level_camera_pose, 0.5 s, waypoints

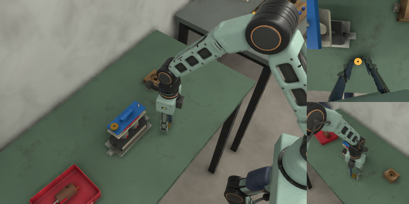R 56 956 648, 0 100 0, 34 0 94, 41. Base. Camera 1841, 0 79 62, 100 -1 0
R514739412500600500534500594041 B500500500

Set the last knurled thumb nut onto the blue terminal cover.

R514739412500600500534500594017
